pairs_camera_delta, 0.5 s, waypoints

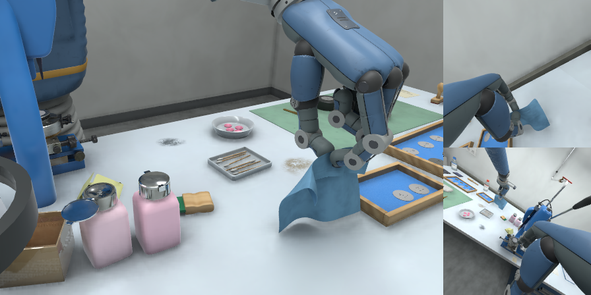R -446 -278 735, -3 89 45, 55 39 -74, 154, tips 26 -17 196, 37 167 199, 7 168 200, -22 168 194. L 156 19 502, 2 92 39, -65 -28 71, 0, tips 30 -63 175, 33 -88 178, 11 -72 102, -19 -69 90. Camera 346, 3 -90 -44

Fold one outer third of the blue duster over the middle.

R: position x=+0 y=+0 z=+0 rotation rx=+0.0 ry=+0.0 rz=-0.1 | L: position x=+12 y=+0 z=-20 rotation rx=-0.4 ry=+0.1 rz=-0.5 grip=+1 thumb thumb_x=+1 thumb_y=-8 thumb_z=-4 index index_x=+2 index_y=+7 index_z=-4 middle middle_x=+0 middle_y=+0 middle_z=+0 ring ring_x=+0 ring_y=+0 ring_z=+0
